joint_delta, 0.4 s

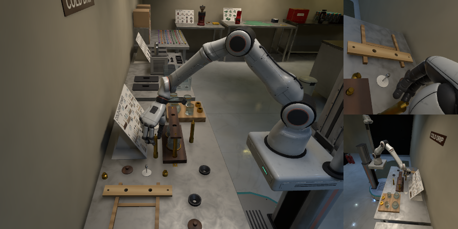R joints 32 44 91 33 60 -133, 630 -201 129, 0 0 -100, 64 77 0, 35, tips 22 39 176, 34 95 178, 9 95 178, -14 57 94, -30 55 85. Torso joints 553. Base. Camera 618 702 840, -7 -85 -53, -100 6 3

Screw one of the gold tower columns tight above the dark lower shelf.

R500501500501499499492t500504500i500496500m500496500r500500500l501500500
